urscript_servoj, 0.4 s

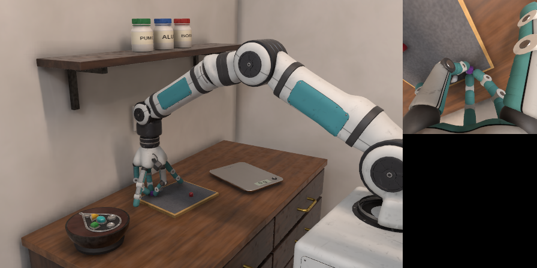R joints -2 53 66 0 60 -3, 740 24 30, 0 0 -100, 100 9 0, 12, tips 0 -14 146, 105 -34 135, 8 11 146, -8 11 146, -101 -33 139. Torso joints 623. Base. Camera -101 784 540, 62 -74 -28, -77 -64 -1
servoj([-0.0356, 0.9321, 1.1566, -0.0024, 1.0484, -0.0535])
rq_move(235)
set_thumb([0.000, -0.014, 0.146])
set_index([0.105, -0.034, 0.135])
set_middle([0.008, 0.011, 0.146])
set_ring([-0.008, 0.011, 0.146])
set_little([-0.101, -0.033, 0.139])
set_torso([0.623])
set_base([0.000, 0.000, 0.0000])

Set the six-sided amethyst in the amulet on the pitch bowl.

servoj([-0.0362, 0.9094, 1.1530, -0.0022, 1.0749, -0.0531])
rq_move(255)
set_thumb([0.000, -0.009, 0.143])
set_index([0.096, -0.031, 0.142])
set_middle([0.005, 0.006, 0.143])
set_ring([-0.005, 0.007, 0.143])
set_base([0.000, 0.000, 0.0003])
